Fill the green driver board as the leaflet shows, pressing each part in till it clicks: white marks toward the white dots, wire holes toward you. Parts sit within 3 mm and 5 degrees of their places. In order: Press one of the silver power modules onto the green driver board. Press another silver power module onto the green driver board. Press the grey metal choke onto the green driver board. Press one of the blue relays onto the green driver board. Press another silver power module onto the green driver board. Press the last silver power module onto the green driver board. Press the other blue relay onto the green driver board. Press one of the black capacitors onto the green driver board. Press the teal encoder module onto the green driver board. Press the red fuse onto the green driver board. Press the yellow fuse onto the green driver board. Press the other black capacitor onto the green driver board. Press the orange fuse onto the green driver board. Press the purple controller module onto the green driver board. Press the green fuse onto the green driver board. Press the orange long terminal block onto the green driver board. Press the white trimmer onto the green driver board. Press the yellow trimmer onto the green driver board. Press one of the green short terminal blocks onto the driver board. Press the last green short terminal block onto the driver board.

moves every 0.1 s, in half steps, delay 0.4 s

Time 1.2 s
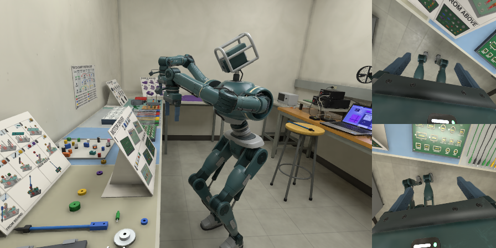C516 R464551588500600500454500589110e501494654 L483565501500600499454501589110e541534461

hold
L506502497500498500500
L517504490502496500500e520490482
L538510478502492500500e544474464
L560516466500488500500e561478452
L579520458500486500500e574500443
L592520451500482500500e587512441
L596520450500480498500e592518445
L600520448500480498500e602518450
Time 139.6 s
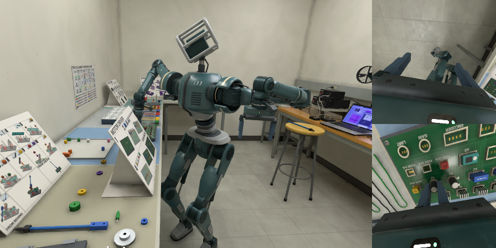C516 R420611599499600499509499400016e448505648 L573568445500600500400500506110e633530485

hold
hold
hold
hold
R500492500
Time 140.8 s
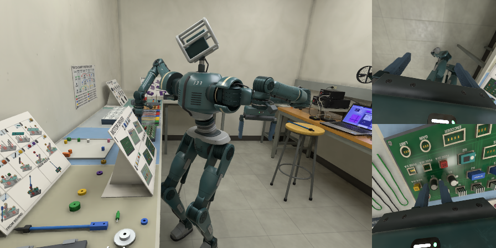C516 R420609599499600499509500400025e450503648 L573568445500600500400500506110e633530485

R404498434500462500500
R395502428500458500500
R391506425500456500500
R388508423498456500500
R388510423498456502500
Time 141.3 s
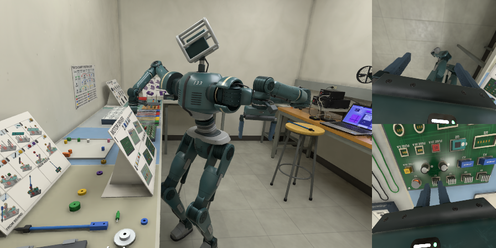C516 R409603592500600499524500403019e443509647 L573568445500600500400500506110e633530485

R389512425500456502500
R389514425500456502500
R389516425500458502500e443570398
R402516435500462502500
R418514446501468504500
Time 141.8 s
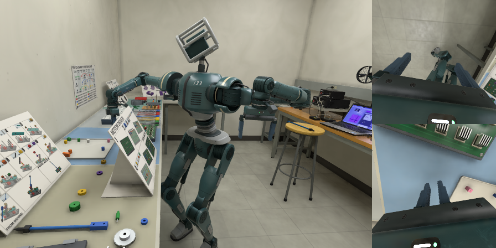C516 R380604573500600498560499420019e420531634 L573568445500600500400500506110e633530485

R444516465501478504500
R467514481501488504500
R483510493500494502500
hold
hold
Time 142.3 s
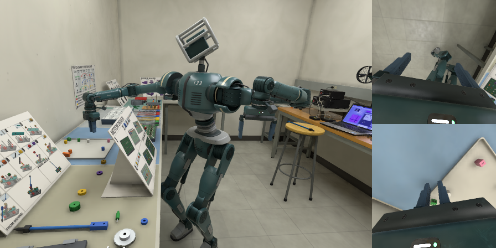C516 R353609555501600498584498446019e405549609 L573568445500600500400500506110e633530485

R498500500
hold
hold
hold
B503503504
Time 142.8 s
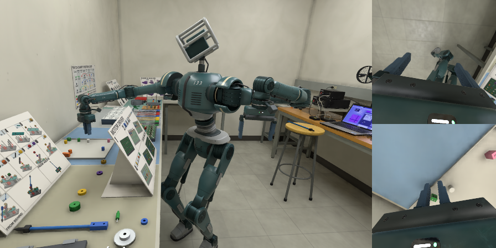C516 R348611552500600499587499451019e404550603 L573568445500600500400500506110e633530485

B512509517
B524518533
B532525545
B534527548
B531525543
B522517530
B509507513
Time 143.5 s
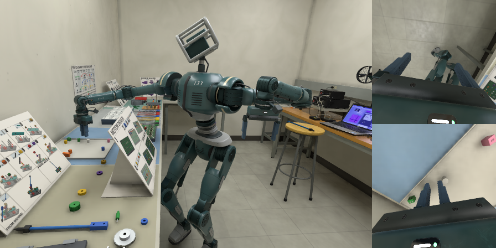C516 R347611538500600498589499455019e401550591 L577567442500600500400500501110e636530485

hold
hold
hold
hold
hold
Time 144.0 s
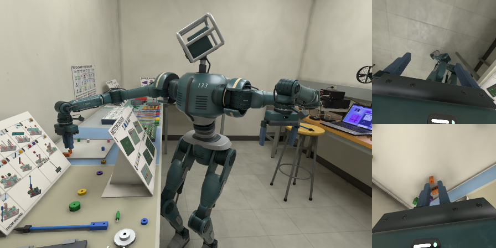C516 R349611497501600499595499467019e395550557 L589568431500600501401500488110e641530482

hold
hold
R498506500
R496514500500502502500
R498524500
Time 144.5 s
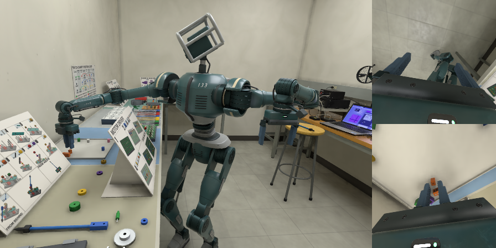C516 R349611499500600499594499467019e395550558 L589568432500600500401500489110e641530483

R500528500
R500520500
R500510500
hold
hold
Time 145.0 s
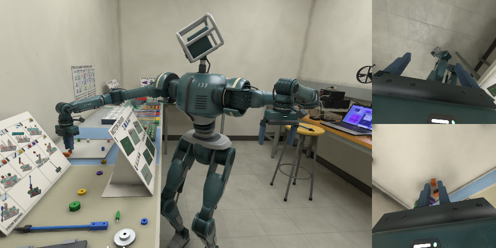C516 R348614499500600499594500466019e395551558 L589568432500600500401500489110e641530483

R500500500500500500481
hold
hold
hold
hold
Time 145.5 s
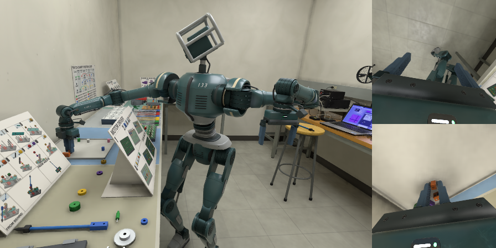C516 R348616499500600499594500466019e395552557 L589568432500600500401500489110e641530483

hold
R500470500
R500444500
R500454502
hold
hold
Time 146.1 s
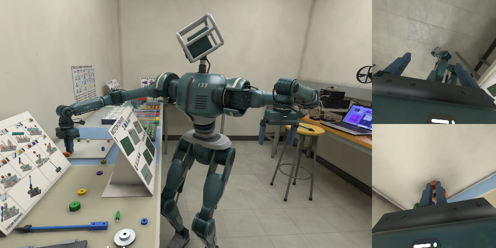C516 R348616499500600499594500466011e395552557 L589568432500600500401500489110e641530483

R500500498
B499500499
B497501491
B492502475
B486504458
B481505444
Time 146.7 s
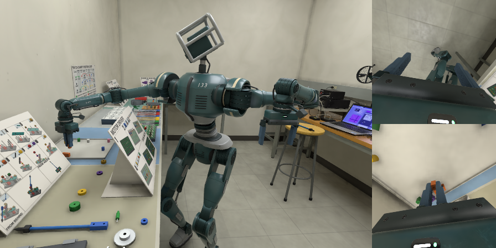C516 R348609499500600499594500466011e395550559 L589568432500600500401500489110e641530483

B479506436
B478507433
B479507436
B482506444
B486504457
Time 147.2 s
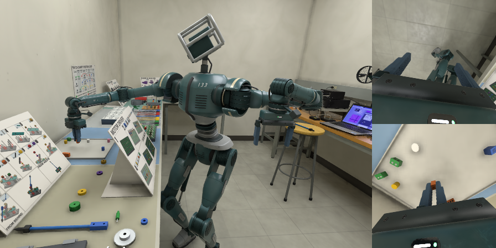C516 R351608522500600499590500456011e403550576 L582568429500600500400500500110e640530473

B492502473
B497501489
hold
hold
hold
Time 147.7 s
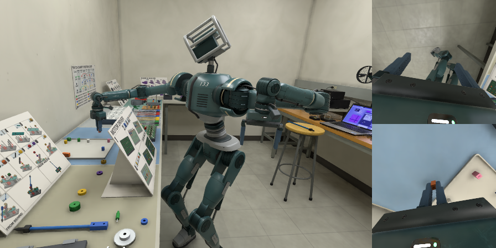C516 R363608566499600499578500437011e426550608 L569568425500600500402500522110e634530455

hold
R511478507500496500500
R527458518500490500500
R549456536500484500500
R570468550499476498500
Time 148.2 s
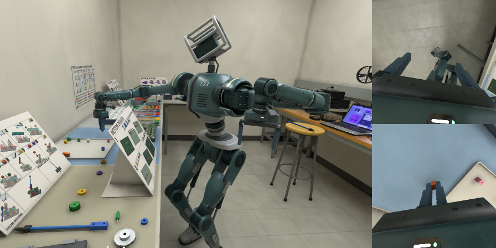C516 R364608570499600499577500436011e428550610 L567568424500600500403500523110e634530454

R586478559499470498500
R597482566499466498500
R603488570499464498500
R603492572499464498500
R603498570499464498500
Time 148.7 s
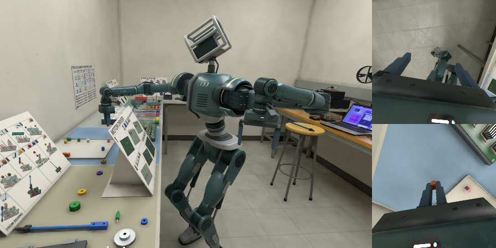C516 R374600576499600499584501446011e434544622 L567568424500600500403500523110e634530454

R603504570499464498500e592422544
R603508570499466498500e597430536
R600512569500466500500
R589518560500470500500
R575526550499474498500
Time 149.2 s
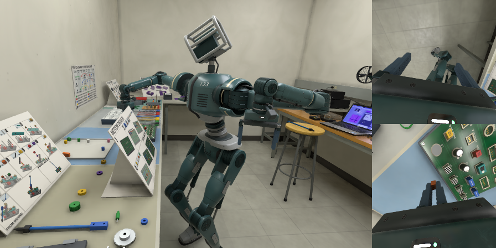C516 R401597594498600499597501475011e456524642 L567568424500600500403500523110e634530454

R549532532499482498500
R527536518500490500500
R512526511502496499500
R506512504
hold
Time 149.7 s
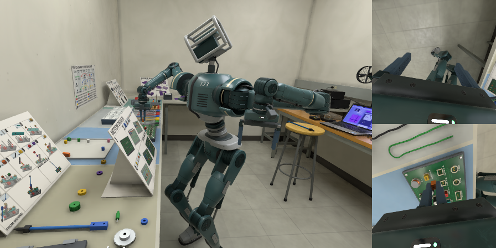C516 R424601609498600499600502502011e479508647 L567568424500600500403500523110e634530454

R500502500
hold
hold
hold
R499502498
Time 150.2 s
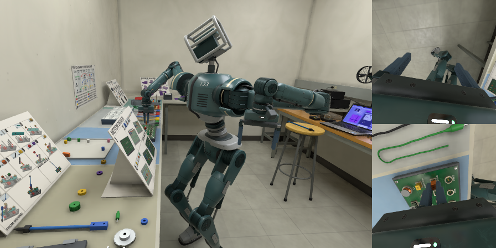C516 R429607612499600500600501509011e479507647 L567568424500600500403500523110e634530454

R499504496500498500500
R499510496
R499514498
R500514500
R498512501
R498510501
R500510500
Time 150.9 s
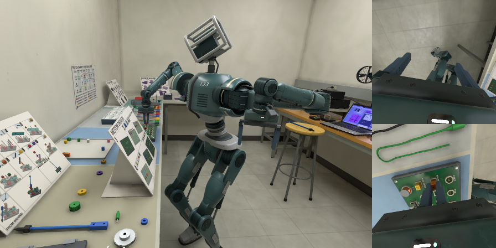C516 R429608612499600500600501510011e478508647 L567568424500600500403500523110e634530454

R500508500
R500508500
R500510500
hold
hold
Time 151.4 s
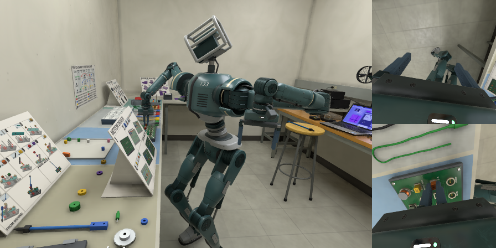C516 R429611612499600500600501510011e476509647 L567568424500600500403500523110e634530454

R500506500
R500502500
R500500500
R500498500
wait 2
R500502500
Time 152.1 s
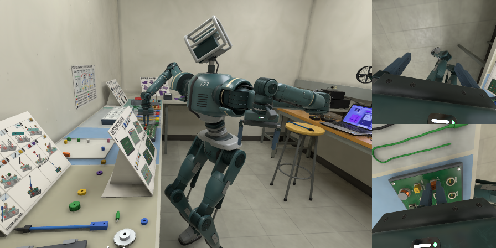C516 R429611612499600500600501510011e476509647 L567568424500600500403500523110e634530454

R500506500
hold
R500504500500500500515e503506503
R500502500500500500508
hold
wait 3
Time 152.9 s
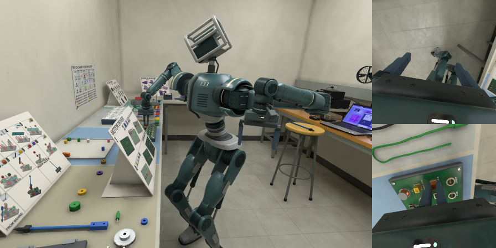C516 R429612612499600500600501510016e476510647 L567568424500600500403500523110e634530454

R500484500
R499470498498502501506
R492470496498510501500
R483478493500522500500
R466486487499542498500
R450490479499562498500
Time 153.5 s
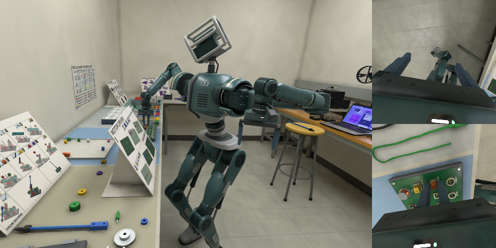C516 R429610612499600500600501510019e477509647 L567568424500600500403500523110e634530454

R438494473500576500500
R433496471502584499500
R430496469500590500500e445546489
R427496468500590500500
R428498470500590500500
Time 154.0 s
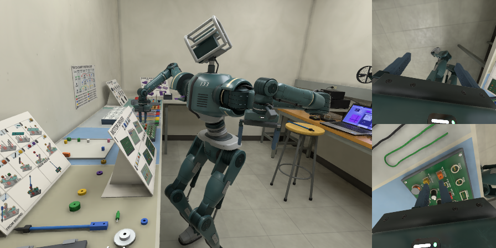C516 R422605609499600499598501479025e475511647 L567568424500600500403500523110e634530454

R430500469500590500500
R430502469500590500500
R430502469502588499500
R430502469502588499500
R430504469501590502500
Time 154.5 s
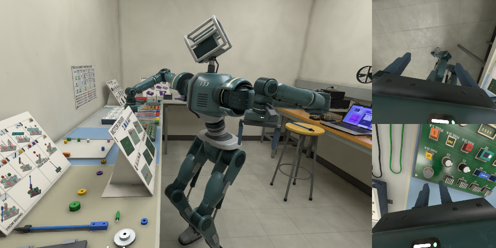C516 R403604601500600499552499415025e460522643 L567568424500600500403500523110e634530454

R428506470501592502500
R428508470500590500500
R427508468500590500500
R430508469503588501500
R430510469503588501500
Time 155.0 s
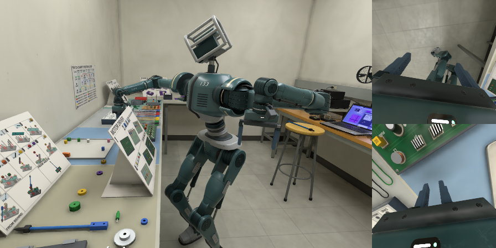C516 R384604593500600499472499404025e446535635 L567568424500600500403500523110e634530454

R430510469500588500500
R440512472500578500500
R448512478503566501500
R465514485503544501500
R480514492501524502500
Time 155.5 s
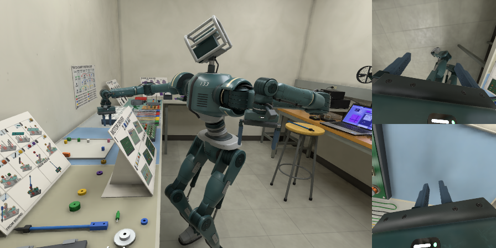C516 R365606585500600499410499456025e432547618 L567568424500600500403500523110e634530454

R491510499501512502500
R494504500
hold
hold
R500500500
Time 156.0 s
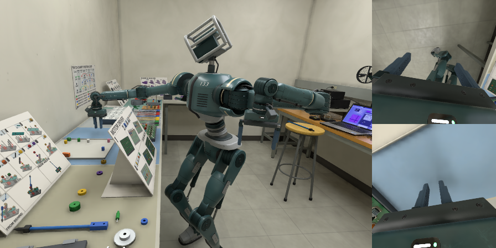C516 R353610580500600499400500506025e425550603 L567568424500600500403500523110e634530454

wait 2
B501500504
B504499515
B508498531
B513497547
B516496558
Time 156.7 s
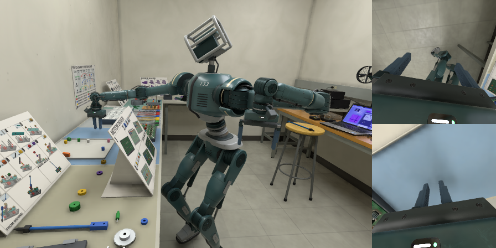C516 R353611580500600499400500508025e425550602 L567568424500600500403500523110e634530454

B518496566
B518496571
B518496571
B517496566
B515497557
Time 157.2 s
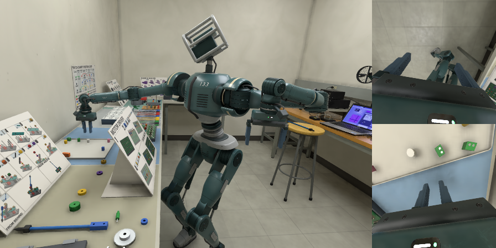C516 R344611554500600499400500495025e412550585 L577568427500600500401500511110e639530465

B512497546
B508498530
B504499514
hold
hold
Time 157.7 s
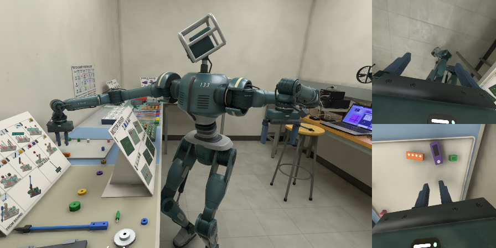C516 R336611501500600499404500471025e396550548 L593568436500600500401500486110e644530488

hold
hold
hold
R498506498
R496514498
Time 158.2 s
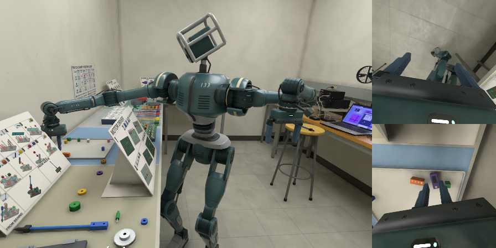C516 R337611489500600499406500465025e393550539 L597568438500600500402500480110e645530493

R496524498500500502500
R498530498
R500522500
R500512500
hold
hold
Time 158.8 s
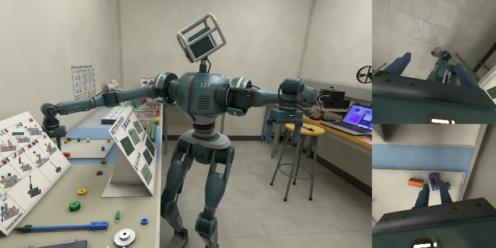C516 R336614489500600499406499465025e393551537 L597568438500600500402500480110e645530493

R500500500500500500484
hold
hold
hold
hold
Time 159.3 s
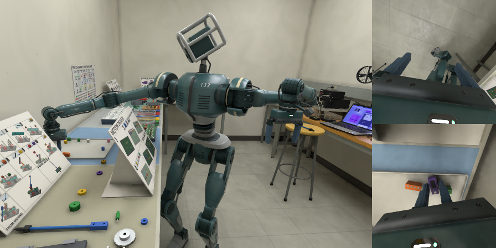C516 R336617489499600499406499465025e394553537 L597568438500600500402500480110e645530493

hold
R500488500
R502472502
R509456509500490500500
R520448518500476500500
R539452536500456498500
R557458552500436498500
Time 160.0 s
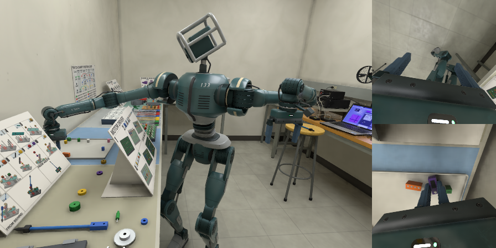C516 R336616489499600499406499465017e394552537 L597568438500600500402500480110e645530493

R572466565500420498500
R579470572500410498500
R583476575500406498500
R585480575500406498500
R585484575500404498500
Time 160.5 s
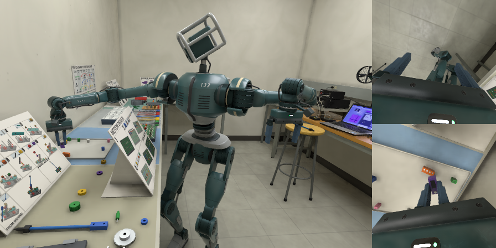C516 R342605494499600499417498444017e393547554 L597568438500600500402500480110e645530493

R585486577500404498500
R585492577500404498500
R583496575500404498500e558434568
R583500575500404500500e564440563
R583502573500406500500e569444557
